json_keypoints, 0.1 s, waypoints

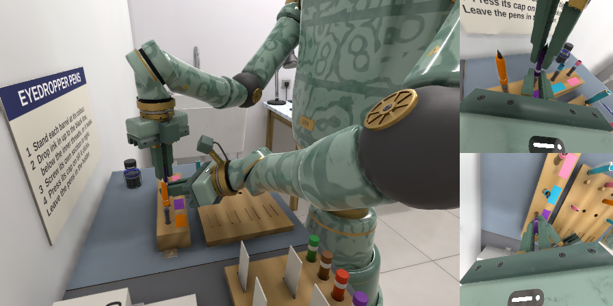R 469 4 125, 1 -1 -100, -84 -55 0, 9. L 463 7 84, 81 -48 -34, -51 -86 1, 11. Base. Camera 451 496 367, -23 -89 -39, -97 25 0
{"right": {"points": [468.7, 4.8, 245.3, 481.5, 12.1, 125.3, 457.2, -4.0, 125.3]}, "left": {"points": [366.5, 65.4, 124.6, 455.6, -5.8, 84.3, 471.4, 20.7, 84.1]}, "base": [0.0, 0.0, 0.000]}

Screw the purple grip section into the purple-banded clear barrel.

{"right": {"points": [468.9, 4.8, 245.9, 477.8, 9.6, 125.9, 461.1, -1.5, 125.9]}, "left": {"points": [366.9, 65.4, 125.2, 458.7, -0.9, 84.5, 468.9, 16.3, 84.3]}, "base": [0.4, 0.0, 0.000]}
